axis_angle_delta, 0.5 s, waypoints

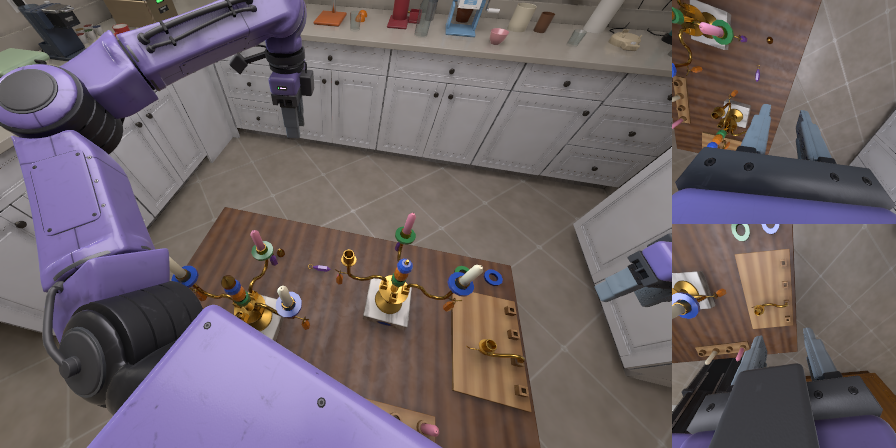R 484 -319 392, 1 -3 -100, 34 -94 3, 51. L 521 360 472, 0 0 -100, 93 36 0, 35. Base. Head 29 54. Camera 114 35 811, 51 28 -81, 48 -88 0

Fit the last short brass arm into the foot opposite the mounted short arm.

right position: -6.4 6.7 -20.6; rotation: -0.34 -0.10 -0.93 5.1
left position: 0.0 0.0 0.0
base: 0.0 0.0 0.0
head: -0.1 0.0
